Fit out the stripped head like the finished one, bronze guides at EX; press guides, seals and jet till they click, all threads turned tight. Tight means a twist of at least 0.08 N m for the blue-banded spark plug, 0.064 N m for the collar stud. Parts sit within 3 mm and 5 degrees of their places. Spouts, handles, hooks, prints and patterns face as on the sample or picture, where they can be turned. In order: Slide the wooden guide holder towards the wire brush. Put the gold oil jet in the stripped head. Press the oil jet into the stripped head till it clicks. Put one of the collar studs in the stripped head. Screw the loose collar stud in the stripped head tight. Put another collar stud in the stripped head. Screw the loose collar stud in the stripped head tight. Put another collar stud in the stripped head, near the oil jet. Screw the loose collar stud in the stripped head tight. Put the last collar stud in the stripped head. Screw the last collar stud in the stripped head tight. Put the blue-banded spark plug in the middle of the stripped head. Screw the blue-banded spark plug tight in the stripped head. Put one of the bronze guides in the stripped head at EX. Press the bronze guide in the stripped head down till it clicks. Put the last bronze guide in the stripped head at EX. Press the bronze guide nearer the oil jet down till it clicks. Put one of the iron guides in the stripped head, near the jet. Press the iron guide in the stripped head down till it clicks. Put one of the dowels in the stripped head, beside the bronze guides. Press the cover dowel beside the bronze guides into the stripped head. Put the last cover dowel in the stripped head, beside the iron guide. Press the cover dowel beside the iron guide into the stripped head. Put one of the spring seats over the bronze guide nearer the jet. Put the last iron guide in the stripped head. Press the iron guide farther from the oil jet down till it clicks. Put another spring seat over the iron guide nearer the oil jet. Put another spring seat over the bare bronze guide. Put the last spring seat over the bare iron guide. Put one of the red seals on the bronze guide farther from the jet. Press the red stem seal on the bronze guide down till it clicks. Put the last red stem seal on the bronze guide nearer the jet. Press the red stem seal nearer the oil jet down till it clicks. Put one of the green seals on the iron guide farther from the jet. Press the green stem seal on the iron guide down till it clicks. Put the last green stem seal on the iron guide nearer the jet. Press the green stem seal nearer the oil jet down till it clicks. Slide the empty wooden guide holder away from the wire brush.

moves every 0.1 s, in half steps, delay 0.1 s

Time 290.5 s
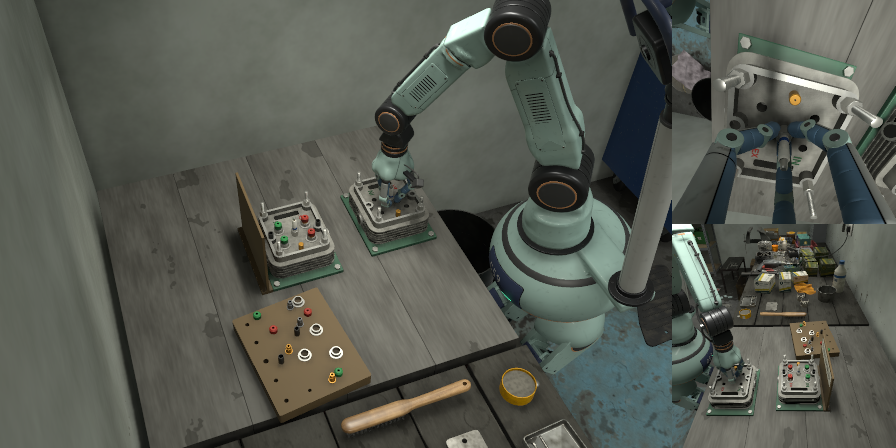C546 R534803559500600500400500502011t500487646i512507646m489507646e581672534

R500500500501602498500
R500500500501602498500
R500500500500602500500
R500500500502602501500
R500500500502602501500
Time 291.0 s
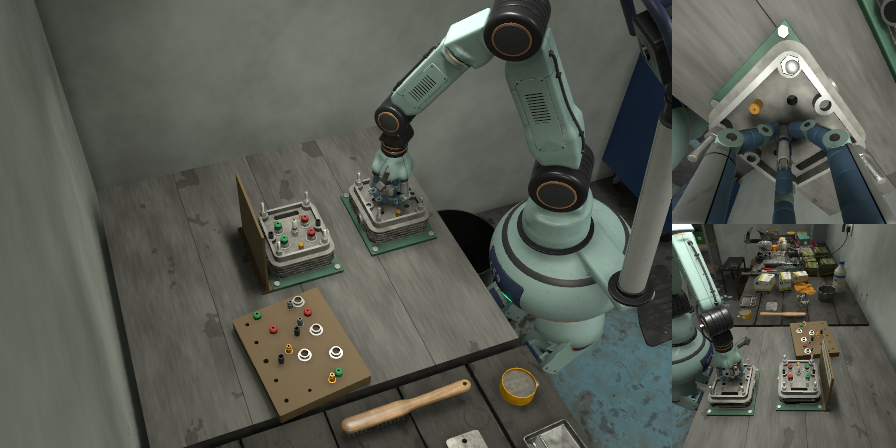C546 R534803559500600500445500583011t500487646i512507646m489507646e580672534

R500500500500602500500
R500500500500602500500
R500500500501602498500
R500500500501600498500
R500500500500600500500
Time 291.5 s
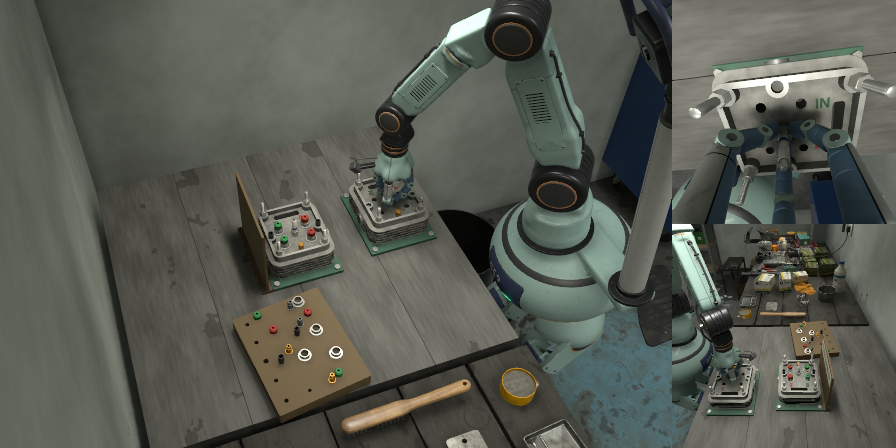C546 R534803559500600500537500593011t500487646i512507646m489507646e581672534

R500500500502602501500
R500500500502602501500
R500500500500602500500
R500500500501596498500t500508496i490495494m511494494
R500500500501578498500t500502499i497499499m503499499
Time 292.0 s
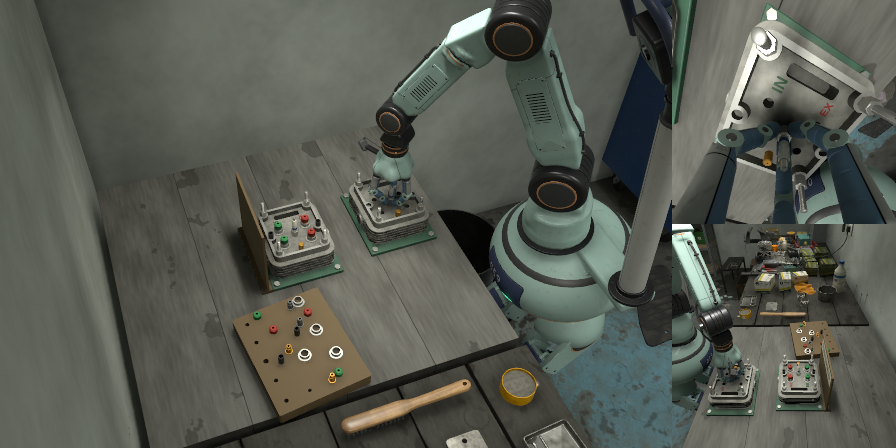C546 R534803559499600500598501522011t500487646i512507646m489507646e581672534

R500500500500554500500t500498500i501501500m499501500
R500500500500528500500t500496500i503502500m497501500
Rt500494500i505503500m494503500
Rt500493500i507504500m493503500
Rt500495500i504502500m495503500
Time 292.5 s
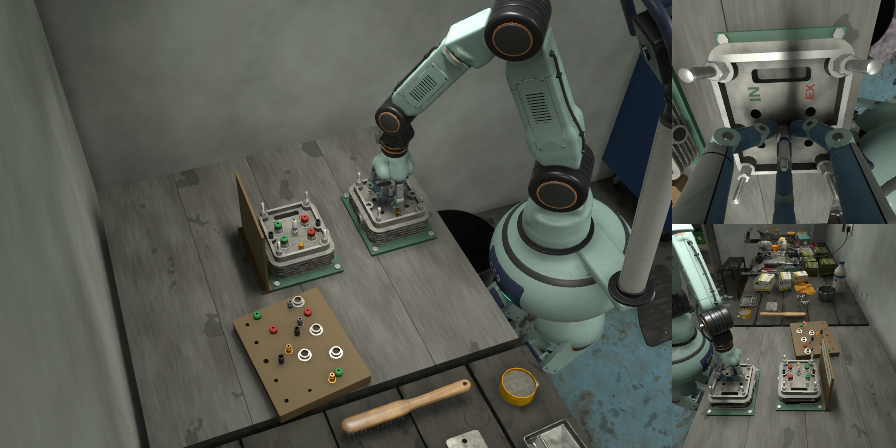C546 R534803559500600500598500479018t500482646i515509646m486508647e581672534

Rt500498500
R500500500500488500500
R500500500500448500500
R500500500500414500500
R500500500499400502500
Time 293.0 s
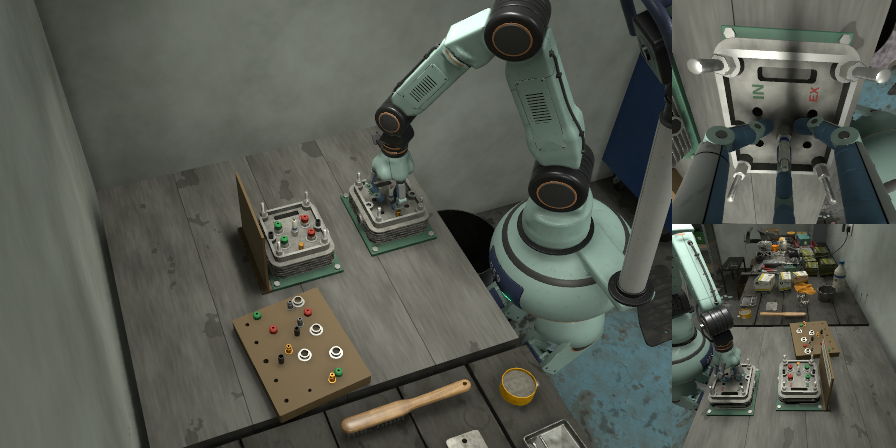C546 R534803559500600500600500496028t500478647i519511646m481511647e581672534

R500500500497400501500
R500500500500398500500
R500500500500398500500
R500500500500398500500
R499500502499398502500
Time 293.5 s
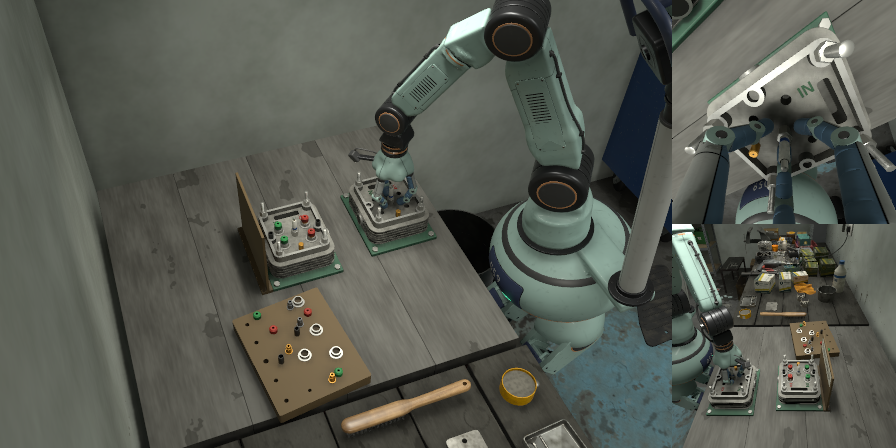C546 R534803559500600500561500579028t500478647i519511646m481511647e581672534

R500500500497398501500
R500500500498398499500
R500500500500398500500
R500500500500400500500
R500500500500400500500
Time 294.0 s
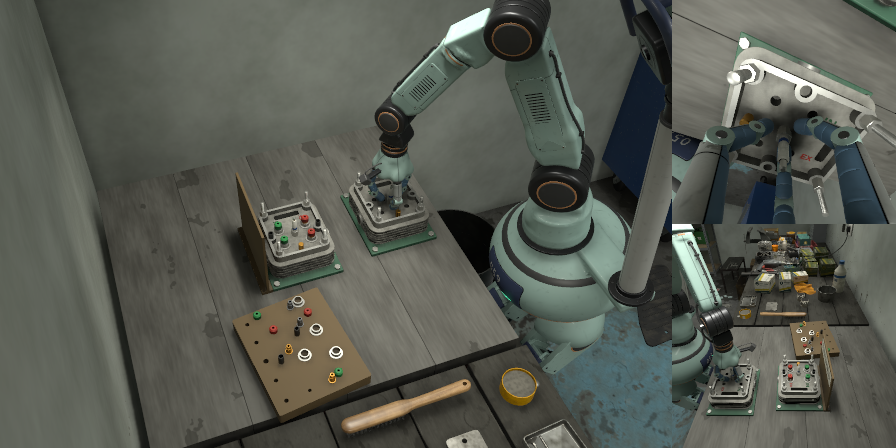C546 R534803559500600500468500595028t500478647i519511646m481511647e580672534

R500500500500400500500
R500500500500400500500
R500500500497398501500
R500500500497400501500
R500500500500400500500
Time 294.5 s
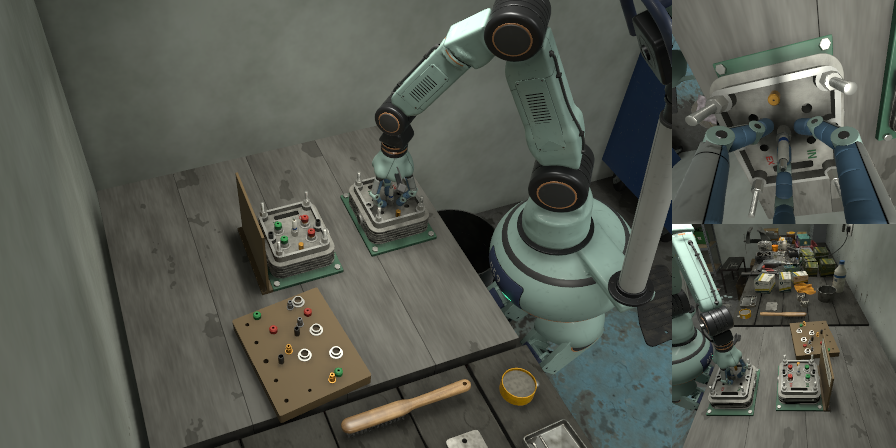C546 R534803559500600500404500528028t500478647i519511646m481511647e580672534

R500500500500398500500
R500500500500398500500
R500500500500400500500
R500500500500400500500
R500500500500398500500
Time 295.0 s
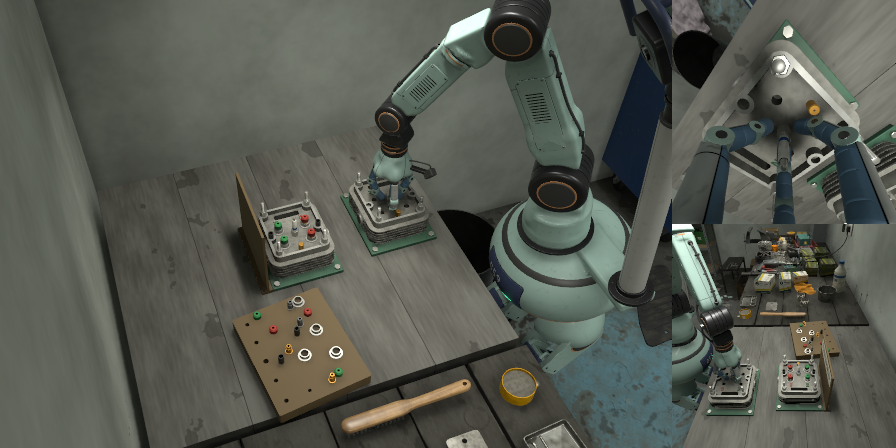C546 R534803559500600500422500438028t500478647i519511646m481511647e580672534

R500500500499398502500
R500500500499398502500
R502500501500404500500t500505500i496498500m504497500
R500500500500422500500
R500500500500444500500t500505500m504497500
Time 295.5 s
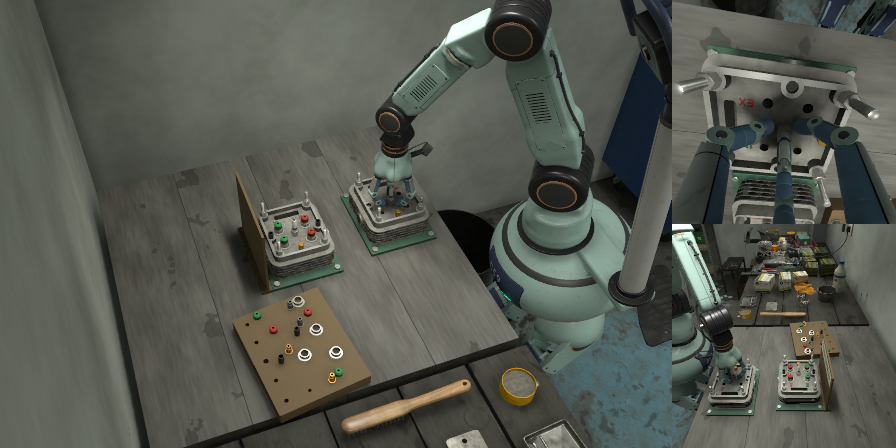C546 R534803559500600500506500400027t500479647i518511646m481511647e581672534

R500500500500472500500t500505500i496498500m505497500
Rt500505500i496498500m505498500
Rt500505500i496498500m505498500
Rt500499500i496497500m501500500
R500500500500514500500t500505497i494496497m507496496
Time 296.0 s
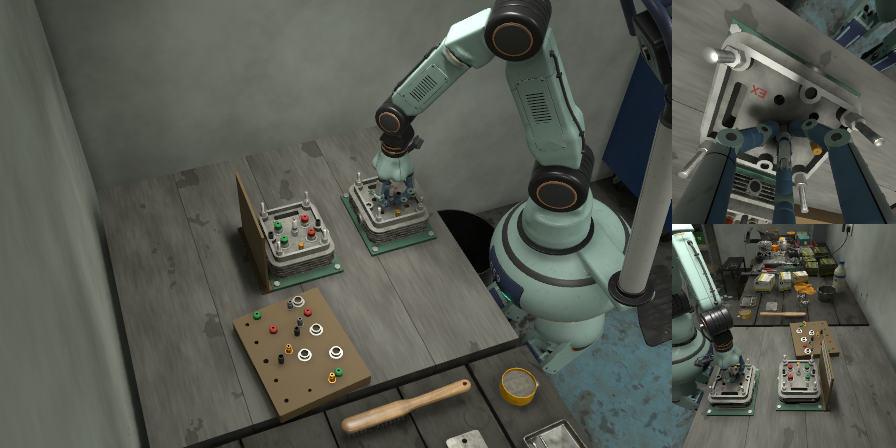C546 R534803559500600500531500405014t500486647i513508647m487508647e581672534

R500502500500554500500t500512494i487492492m514491491
R500502500500590500500t500515492i484491489m517489489
R500500500501602498500t500513493i485492490m515490490
R500500500501606498500t500514493i484491490m517490489
R500500500500606500500t500515492i482490488m519489487
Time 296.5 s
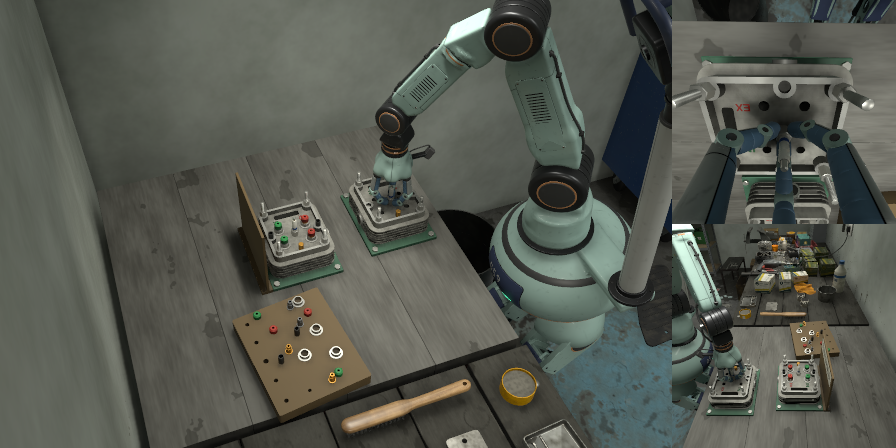C546 R534803559500600500474500403011t500487646i512507646m488507646e580672534

R500498500500606500500i482489488
R500498500500604500500
R500500500500606500500
R500500500501606498500
R500498500501606498500
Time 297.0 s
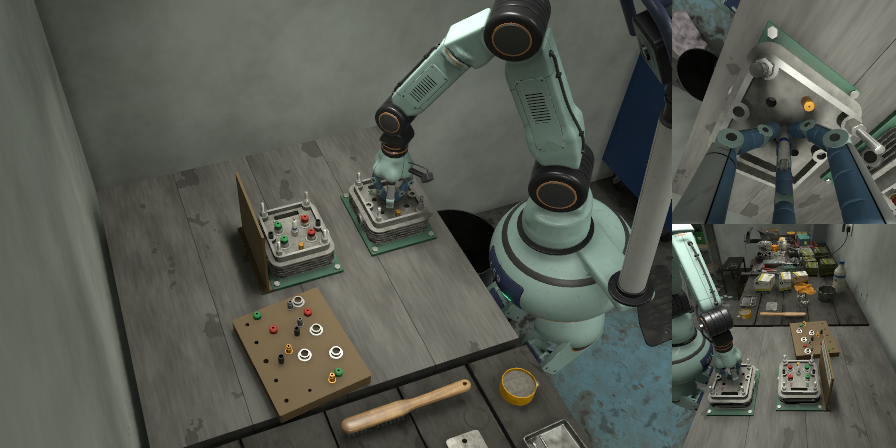C546 R534803559500600500405500470011t500487646i512507646m488507646e580672534

R500498500500606500500
R500500500502606501500
R500500500500606500500
R500498500500606500500
R500500500501606498500
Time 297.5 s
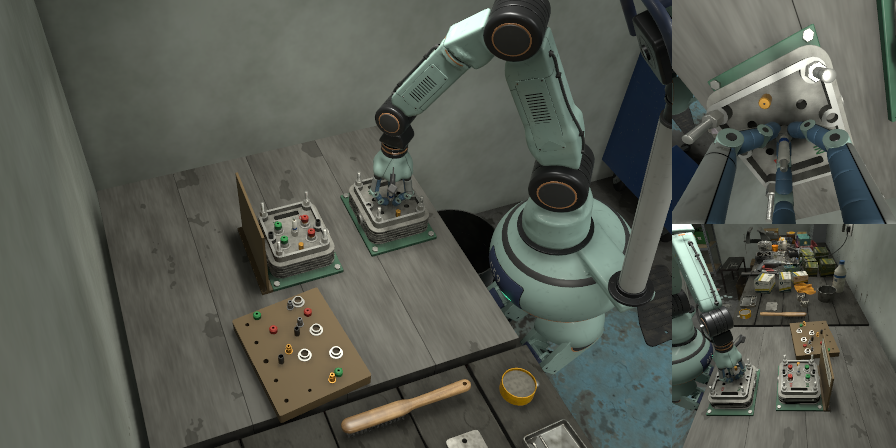C546 R534803559500600500424500565011t500487646i512507646m488507646e580672534

R500500500501604498500
R500498500500604500500
R500500500502606501500
R500500500502606501500
R500498500500606500500
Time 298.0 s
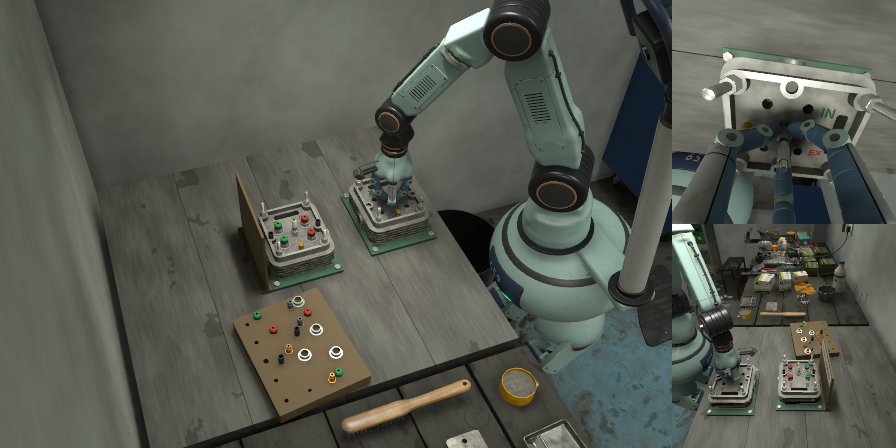C546 R534803559500600500514500599011t500487646i512507646m488506646e580672534

R500500500501606498500
R500500500501606498500
R500500500500604500500i482491489m517488489
R499500502502606501500t500511495i486494492m511490493
R499500502503606499500t500512494i483495491m511487492
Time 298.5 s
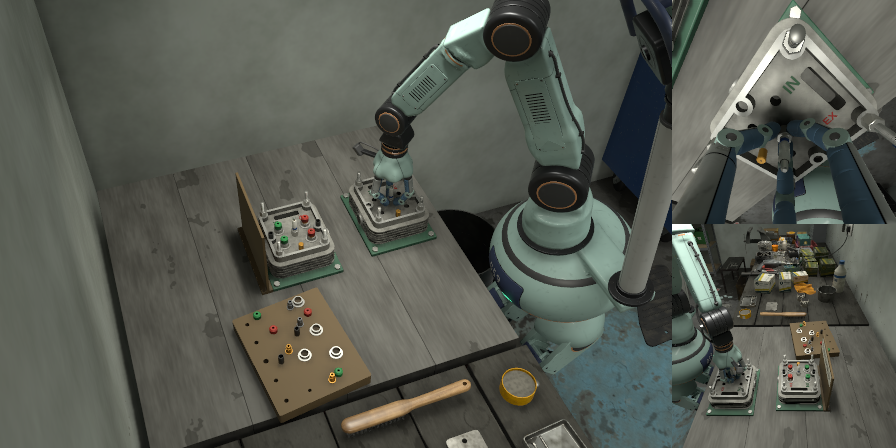C546 R534803559500600500591500542011t500487646i513505646m490508646e580672534

R499500502501592498500t500514493i480495489m513485490
R501500503500554500500t500516491i477496487m514481488
Ri477498488m514479488
Ri477500489m513478488
Rm512477488
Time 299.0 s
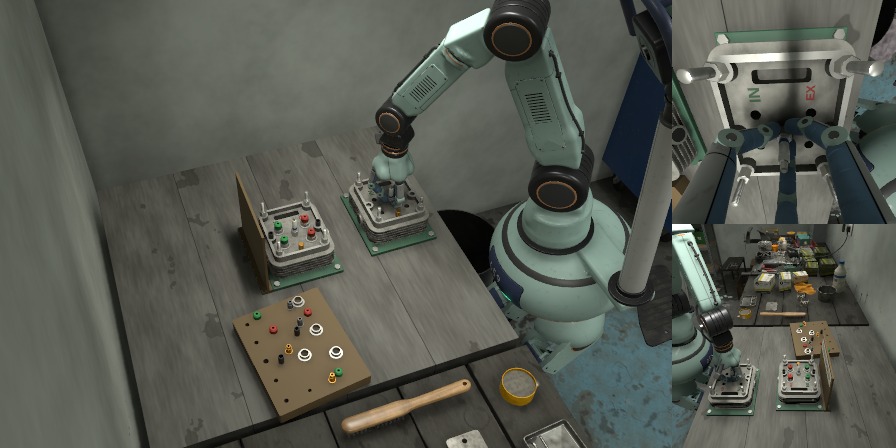C546 R534803559500600500598500479012t500487646i514502645m491512646e580672534

Rt500510495i485498493m510486492
Rt500502499i496500499m502496499
Rt500498500i501501500m499501500
Rt500497500i503502500m497502500
Rt500494500i505505500m493502500
Rt500492500i506508500m490501500
Rt500494500i504507501m492499500
Ri501505501m495498500
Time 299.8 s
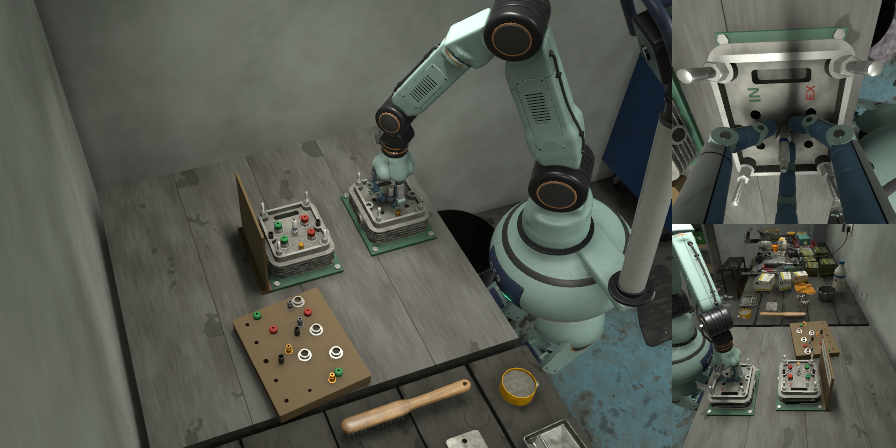C546 R534803559500600500598500479024t500480646i519506646m485514646e580672534

Ri500503501
Rm497498501
hold
Rm497499501
hold
R500492500i499500500m500499500
R500466500t500504499i494497498m505497498
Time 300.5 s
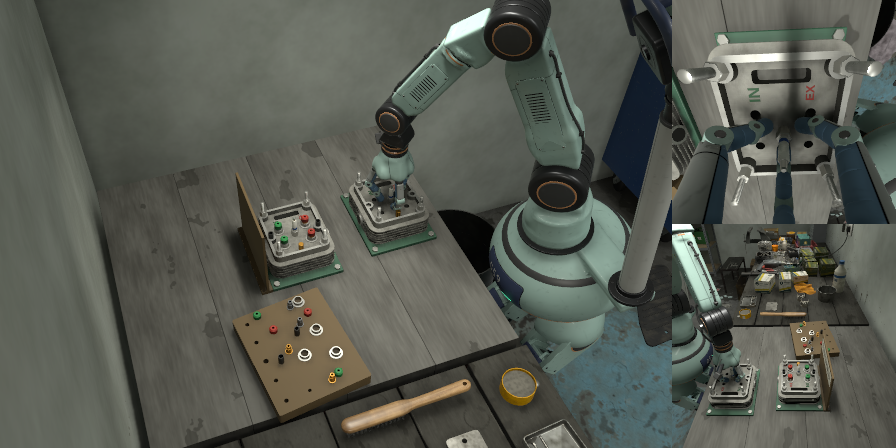C546 R534803559500600500598500479030t500477646i520511647m480511647e580672534

R499440497500496500500t500508497i488494495m512494495
R498428495500482500500t500500501i499500500m501500500
R491434486500468500500t500500501i499500500m501500500
R477452465498464499500t500497502i504502503m496503503
R466470445498464499500t500502499i498499500m502499500
